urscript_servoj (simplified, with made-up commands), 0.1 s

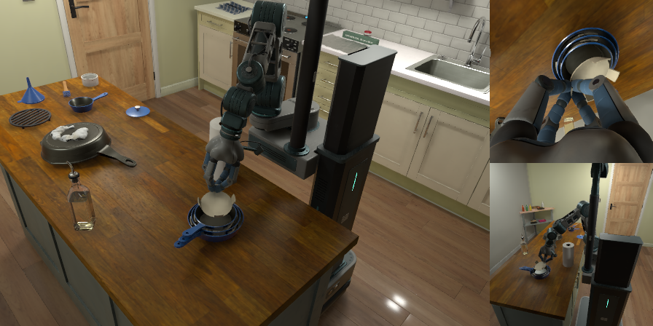R joints -76 -44 8 124 12 33 12, -37 513 112, 3 29 -96, -18 94 29, 3, tips 0 -10 156, 11 0 157, 0 12 157, -10 0 157. Torso joints 565. Base. Camera -725 1119 818, 57 -60 -56, -70 -71 5
servoj([-1.3330, -0.7662, 0.1482, 2.1609, 0.2046, 0.5752, 0.2177])
rq_move(251)
set_thumb([0.000, -0.010, 0.156])
set_index([0.011, 0.000, 0.157])
set_middle([0.000, 0.012, 0.157])
set_ring([-0.010, 0.000, 0.157])
set_torso([0.565])
set_base([0.000, 0.000, 0.0000])

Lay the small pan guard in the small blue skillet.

servoj([-1.3613, -0.7699, 0.2018, 2.1592, 0.2543, 0.5529, 0.2276])
rq_move(255)
set_thumb([-0.001, 0.012, 0.141])
set_index([-0.022, -0.002, 0.133])
set_middle([-0.002, -0.022, 0.132])
set_ring([0.028, -0.002, 0.126])
set_base([0.000, 0.000, 0.0001])
